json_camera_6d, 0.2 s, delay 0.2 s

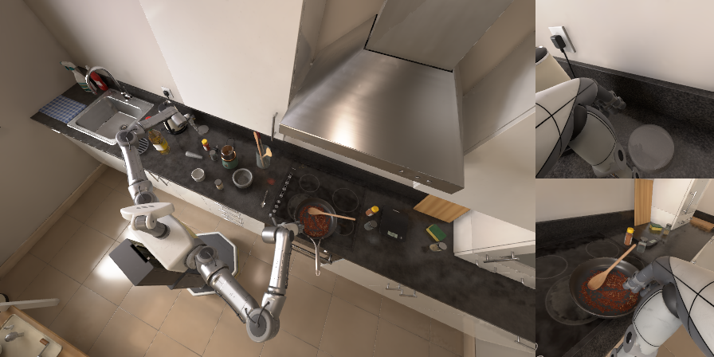R 120 257 1128, -3 8 100, 100 -2 3, 104, tips 9 -10 133, 25 109 136, 7 112 135, -11 113 132. L -566 -426 1578, 32 28 91, 46 79 -41, 104, tips 9 10 133, 25 -112 135, 6 -113 135, -11 -113 131. Base. Camera 1338, 2 -46 -89
{"right": {"position": [0.120, 0.257, 1.128], "rotation": [-0.024, -0.997, 0.078, 0.999, -0.021, 0.035], "gripper": 0.104, "thumb": [0.009, -0.010, 0.133], "index": [0.025, 0.109, 0.136], "middle": [0.007, 0.112, 0.135], "ring": [-0.011, 0.113, 0.132]}, "left": {"position": [-0.566, -0.426, 1.578], "rotation": [0.831, -0.544, -0.118, 0.459, 0.789, -0.408], "gripper": 0.104, "thumb": [0.009, 0.010, 0.133], "index": [0.025, -0.112, 0.135], "middle": [0.006, -0.113, 0.135], "ring": [-0.011, -0.113, 0.131]}, "base": [0.000, 0.000, 0.000]}

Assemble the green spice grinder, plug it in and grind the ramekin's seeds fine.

{"right": {"position": [0.120, 0.257, 1.127], "rotation": [-0.024, -0.997, 0.077, 0.999, -0.021, 0.035], "gripper": 0.104, "thumb": [0.009, -0.010, 0.134], "index": [0.025, 0.112, 0.135], "middle": [0.007, 0.113, 0.135], "ring": [-0.011, 0.113, 0.131]}, "left": {"position": [-0.533, -0.448, 1.611], "rotation": [0.884, -0.463, -0.070, 0.396, 0.819, -0.416], "gripper": 0.104, "thumb": [0.009, 0.010, 0.133], "index": [0.025, -0.112, 0.135], "middle": [0.006, -0.113, 0.135], "ring": [-0.011, -0.113, 0.131]}, "base": [0.000, 0.000, 0.000]}
